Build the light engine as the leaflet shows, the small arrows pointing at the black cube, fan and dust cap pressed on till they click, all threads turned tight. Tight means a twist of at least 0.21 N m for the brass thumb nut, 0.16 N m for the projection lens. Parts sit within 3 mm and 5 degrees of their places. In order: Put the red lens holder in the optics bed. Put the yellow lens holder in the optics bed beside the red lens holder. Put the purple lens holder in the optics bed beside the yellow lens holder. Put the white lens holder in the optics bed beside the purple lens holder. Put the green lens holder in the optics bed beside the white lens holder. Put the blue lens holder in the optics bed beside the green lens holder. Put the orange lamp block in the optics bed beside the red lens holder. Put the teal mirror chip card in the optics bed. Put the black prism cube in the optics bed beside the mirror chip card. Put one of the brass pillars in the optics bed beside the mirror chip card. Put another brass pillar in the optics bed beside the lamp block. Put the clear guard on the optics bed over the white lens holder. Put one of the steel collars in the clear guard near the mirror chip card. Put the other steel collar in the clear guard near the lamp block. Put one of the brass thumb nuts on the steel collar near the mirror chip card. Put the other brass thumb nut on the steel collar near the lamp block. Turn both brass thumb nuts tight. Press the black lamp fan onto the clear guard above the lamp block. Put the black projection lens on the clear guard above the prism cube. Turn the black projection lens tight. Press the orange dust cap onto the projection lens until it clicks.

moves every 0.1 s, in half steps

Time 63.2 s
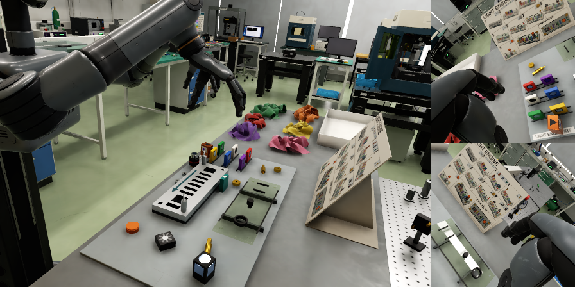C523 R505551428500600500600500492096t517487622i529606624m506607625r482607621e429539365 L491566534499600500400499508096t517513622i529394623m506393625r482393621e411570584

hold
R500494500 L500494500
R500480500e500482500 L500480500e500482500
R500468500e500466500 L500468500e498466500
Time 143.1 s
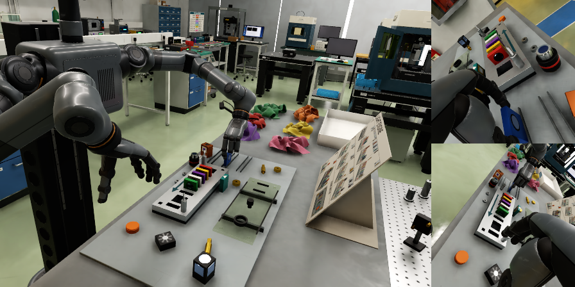C523 R460588389500600500553500585096t517487622i529606623m506607625r482607621e372580377 L522621506499600500528500596024t516483623i526429625m506456573r487460564e475552592

Lt503481497i499518495m500500497r500500497
Lm500500497r500500497
Lm500500497r500500497
Lm500500497r500500497
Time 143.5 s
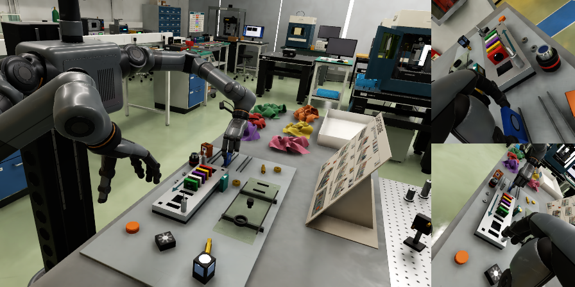C523 R460588389500600500553500585096t517487622i529606623m506607625r482607621e372580377 L522621506499600500528500596024t516483623i526429624m506456569r487460561e475552592

L500498500
L499490498m500500497r500499497
L497478495500496500500
L490470485500488500500
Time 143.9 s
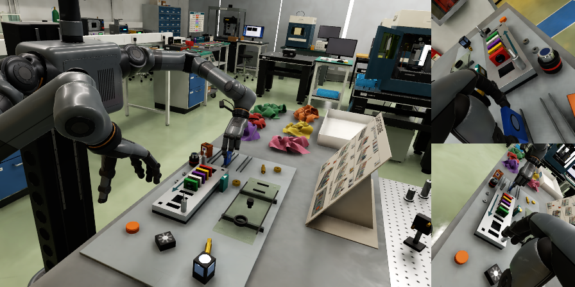C523 R460588389500600500553500585096t517487622i529606623m506607625r482607621e372580377 L522619505499600500527500596024t515483623i526429624m506456566r487459557e474550592

L484466472500480500500m500499498r500499499
L479468461500474500500
L474472453500468500500
L475474450500464500500
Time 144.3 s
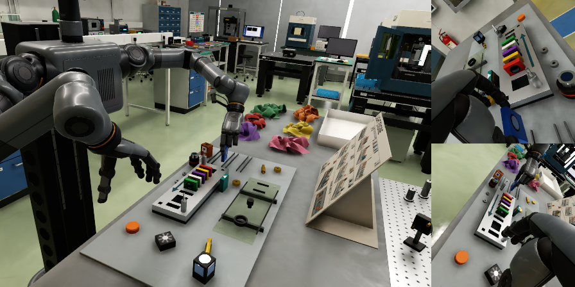C523 R460588389500600500553500585096t517487622i529606623m506607625r482607621e372580377 L517612498499600501508500600024t515483623i526429624m506455564r487458557e473547593

L475474450500464500500
L472476449500464500500
L472474449499464498500
L472474449497464499500
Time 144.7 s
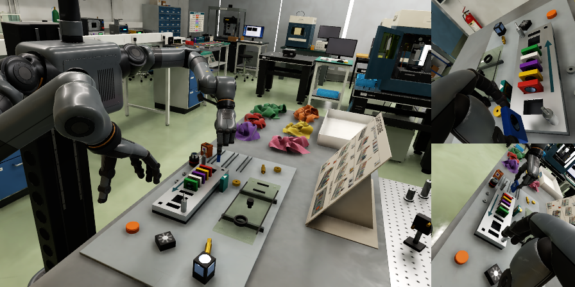C523 R460588389500600500553500585096t517487622i529606623m506607625r482607621e372580377 L512607487499600501482499598024t515483623i526429624m506455564r486458557e475546592

L472476449498464501500t505481496r500499500
L473484451500464500500
L473490451500464500500
L472494449500464500500e528534462
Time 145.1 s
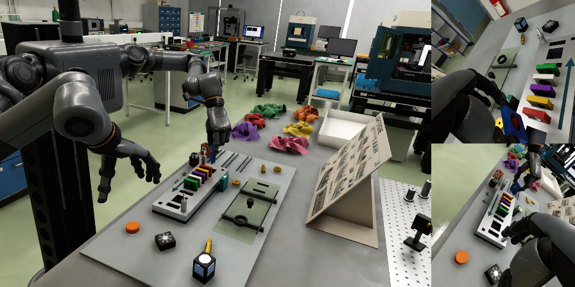C523 R460588389500600500553500585096t517487622i529606623m506607625r482607621e372580377 L506603476499600501456499590024t517483623i526429624m506455564r486457557e479552587

L472498449500464500500
L474498448499464498500
L475500450499466498500
L473500451500466500500
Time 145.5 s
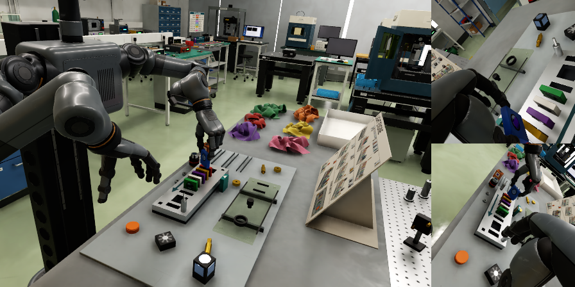C523 R460588389500600500553500585096t517487622i529606623m506607625r482607621e372580377 L501603465499600500434499575024t517483623i526429624m506455564r486457557e485560575

L473500451500464500500
L472500449500464500500
L472500449500464500500
L472500449500464500500e516516411
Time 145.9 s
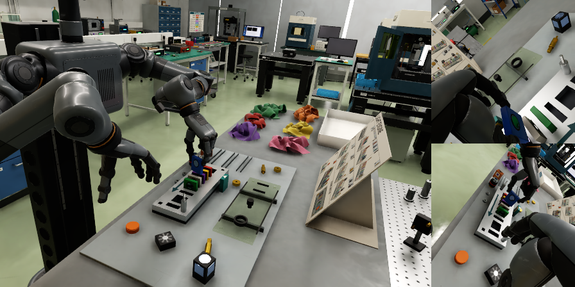C523 R460588389500600500553500585096t517487622i529606623m506607625r482607621e372580377 L495603454499600500416499555024t517483623i526429624m506455564r486457557e490568557

L473500451502466499500
L475506454501468497500
L477514458499472498500
L483528470500480500500
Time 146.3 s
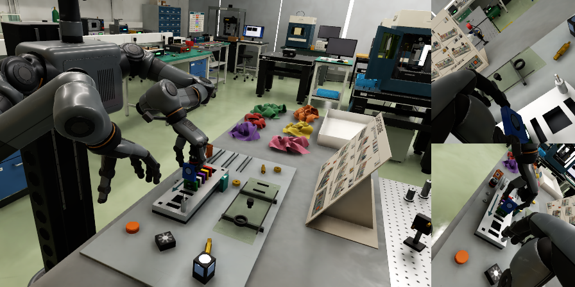C523 R460588389500600500553500585096t517487622i529606623m506607625r482607621e372580377 L490604445500600501407499536024t517483623i526429624m506455564r486457557e491571540

L489536483500488500500
L495536494500494500500
L500528500
L501516502
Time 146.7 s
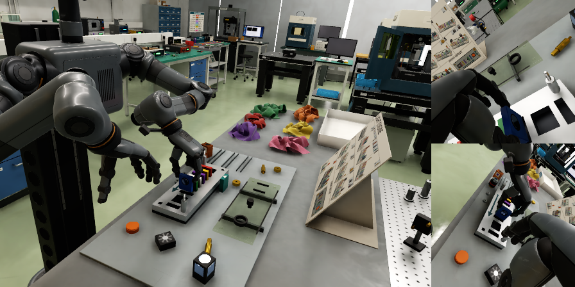C523 R460588389500600500553500585096t517487622i529606623m506607625r482607621e372580377 L488611442499600501404499527024t517483623i526429624m506455564r486457557e489575536

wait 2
L498500501
hold
L500500500
hold
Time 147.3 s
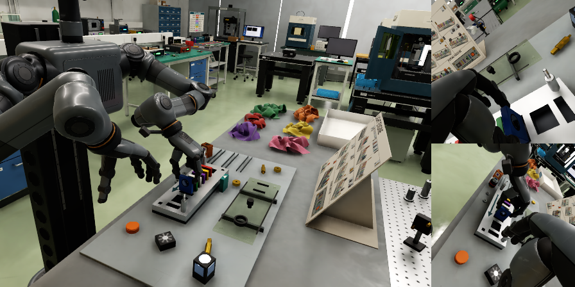C523 R460588389500600500553500585096t517487622i529606623m506607625r482607621e372580377 L488612442499600501404499528024t517483623i526429624m506455564r486457557e489575536

L502502499502498499500
hold
L502502499502498499500
hold
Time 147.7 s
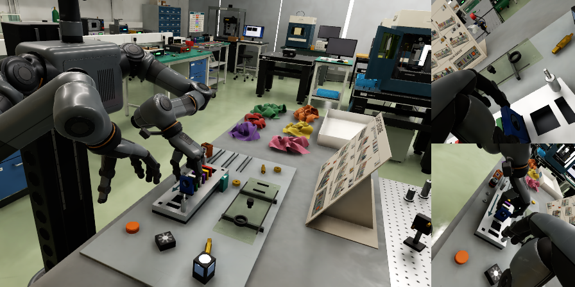C523 R460588389500600500553500585096t517487622i529606623m506607625r482607621e372580377 L489613442500600502404499526024t517483623i526429624m506455564r486457557e489575535

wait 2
L500502500
L500504500
L498506501500498500500
L498508501
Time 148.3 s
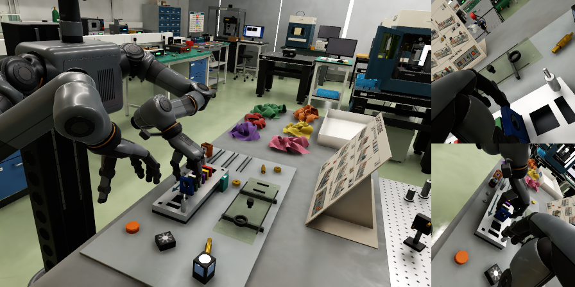C523 R460588389500600500553500585096t517487622i529606623m506607625r482607621e372580377 L489613442500600502403499526024t517483623i526429624m506455564r486457557e489575535

L500508500
L500506500
hold
hold
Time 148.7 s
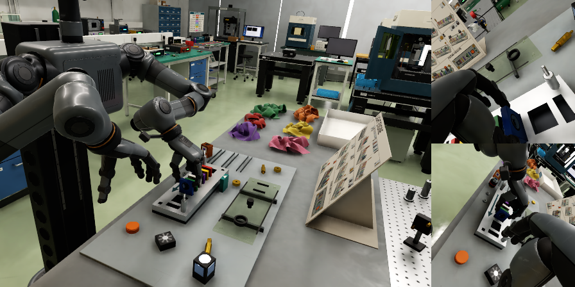C523 R460588389500600500553500585096t517487622i529606623m506607625r482607621e372580377 L489615442500600502403499525024t517483623i526429624m506455564r486457557e489576535

L500500500
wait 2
L500506500
L500512500
L500516500
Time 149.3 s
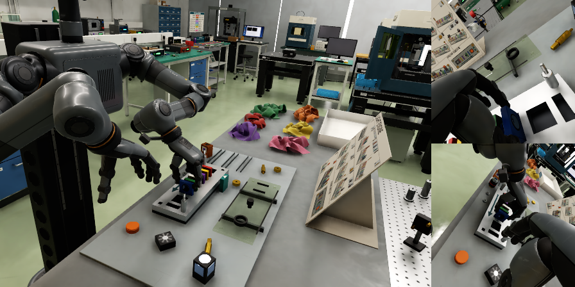C523 R460588389500600500553500585096t517487622i529606623m506607625r482607621e372580377 L489617442500600502403500525024t517483623i526429624m506455564r486457557e488576535

L498514501t502486498i499513497e501498502
L498508501t501495499i500505499
L501502502t500501500i500499500
Lt500501500i500499500
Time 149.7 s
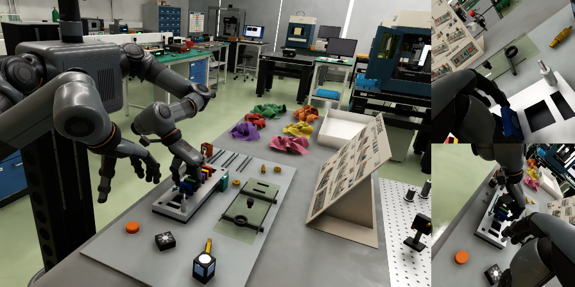C523 R460588389500600500553500585096t517487622i529606623m506607625r482607621e372580377 L489618442500600502403500525027t516484623i526427625m506455564r486457557e488576535

Lt500502500i500498500
Lt500502500i500498500
Lt501505500i501494500m500500502r500501502
Li501493500m500501505r500501505
Lt500503500m500502507r500501505
